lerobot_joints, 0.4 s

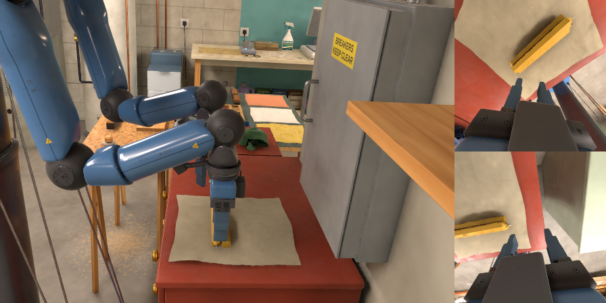R joints 4 8 108 0 -115 -4, 469 -241 1033, 1 0 -100, 0 -100 0, 57. L joints -33 15 98 0 -113 -18, 444 -23 1032, 0 0 -100, -78 -62 0, 34. Torso joints 845. Base. Camera 417 -979 1530, 7 91 -40, 100 -5 6
{"right_j1.pos": 3.6, "right_j2.pos": 7.6, "right_j3.pos": 107.6, "right_j4.pos": -0.1, "right_j5.pos": -114.8, "right_j6.pos": -3.6, "right_grip.pos": 61, "left_j1.pos": -33.2, "left_j2.pos": 14.7, "left_j3.pos": 98.0, "left_j4.pos": 0.2, "left_j5.pos": -112.8, "left_j6.pos": -18.3, "left_grip.pos": 36, "t1.pos": 844.9, "forward.pos": 0.0, "left.pos": 0.0, "turn_left.pos": 0.0}

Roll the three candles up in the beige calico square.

{"right_j1.pos": 2.0, "right_j2.pos": 1.8, "right_j3.pos": 111.2, "right_j4.pos": -0.1, "right_j5.pos": -113.1, "right_j6.pos": -2.5, "right_grip.pos": 51, "left_j1.pos": -32.4, "left_j2.pos": 9.0, "left_j3.pos": 102.4, "left_j4.pos": 0.0, "left_j5.pos": -111.5, "left_j6.pos": -3.5, "left_grip.pos": 33, "t1.pos": 844.9, "forward.pos": -0.1, "left.pos": 0.1, "turn_left.pos": 0.0}
